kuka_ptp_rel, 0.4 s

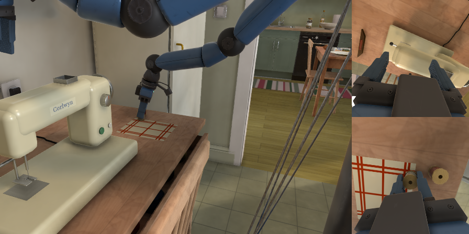R joints 5 34 43 7 -63 -25, 667 -245 31, 25 8 -96, 29 -96 -1, 30. L joints 12 55 65 0 -111 0, 718 345 370, 17 3 -98, 20 -98 0, 94. Torso joints 731. Camera 165 770 470, 30 -88 -37, -94 -33 3

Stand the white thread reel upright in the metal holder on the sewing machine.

R: PTP_REL {A1 -0.26, A2 -2.82, A3 11.80, A4 -0.49, A5 -8.87, A6 1.37}
R: GRIP(0.0)
L: PTP_REL {A1 0.02, A2 -0.06, A3 0.16, A4 0.01, A5 -0.08, A6 -0.01}
